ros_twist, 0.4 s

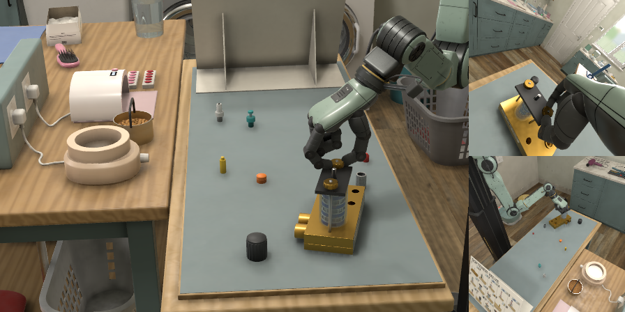R 502 258 140, 0 0 -100, 99 -11 0, 8, tips 21 36 129, 24 73 130, 8 53 76, -13 50 68. Base. Camera 1059 1447 808, -26 -86 -44, -95 31 -3

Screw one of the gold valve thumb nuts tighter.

twist: {linear: {x: -0.004, y: 0.000, z: 0.000}, angular: {x: 0.01, y: -0.01, z: -0.67}}
gripper: {position: 0.000}
thumb: {thumb_x: 0.000, thumb_y: 0.000, thumb_z: 0.000}
index: {index_x: 0.000, index_y: 0.000, index_z: 0.000}
middle: {middle_x: 0.000, middle_y: 0.000, middle_z: 0.000}
ring: {ring_x: 0.000, ring_y: 0.005, ring_z: -0.002}
cmd_vel: {linear: {x: 0.000, y: 0.000}, angular: {z: 0.000}}
